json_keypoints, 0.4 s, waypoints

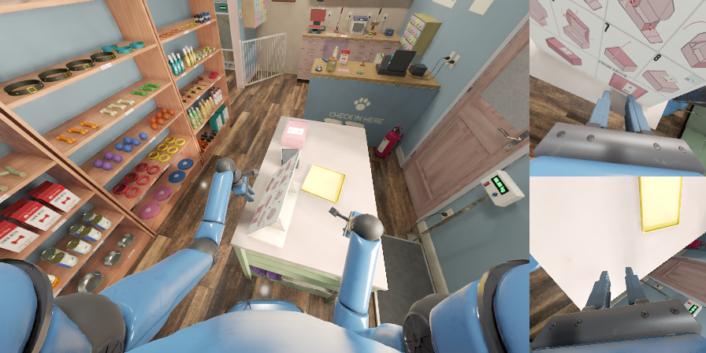R 415 -340 1060, 42 -21 -89, 79 -39 46, 28. L 581 67 1026, 0 -39 -92, -100 1 0, 28. Base. Head 0 50. Camera 108 -1 1738, 64 0 -77, 0 -100 0
{"right": {"points": [365.4, -315.1, 1166.2, 396.3, -330.2, 1048.8, 434.6, -349.2, 1071.2]}, "left": {"points": [581.1, 113.5, 1136.8, 556.5, 67.3, 1026.1, 605.0, 66.8, 1026.2]}, "base": [0.0, 0.0, 0.000], "head": [0.002, 0.872]}

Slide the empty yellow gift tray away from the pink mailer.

{"right": {"points": [506.3, -312.3, 1100.8, 537.2, -327.5, 983.3, 575.5, -346.5, 1005.8]}, "left": {"points": [581.0, 114.4, 1136.7, 556.4, 68.1, 1026.1, 604.9, 67.6, 1026.2]}, "head": [0.003, 0.872]}
